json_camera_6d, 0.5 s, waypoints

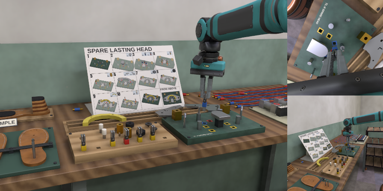R 220 -4 997, -2 96 27, -92 -13 38, 10. Base. Camera 379, 2 -96 -28
{"arm": {"position": [0.220, -0.004, 0.997], "rotation": [-0.396, 0.243, -0.886, -0.918, -0.127, 0.376], "gripper": 0.010}, "base": [0.000, 0.000, 0.000]}

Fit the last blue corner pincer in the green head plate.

{"arm": {"position": [0.226, 0.034, 1.012], "rotation": [-0.400, 0.247, -0.882, -0.916, -0.125, 0.380], "gripper": 0.000}, "base": [0.000, 0.000, 0.000]}
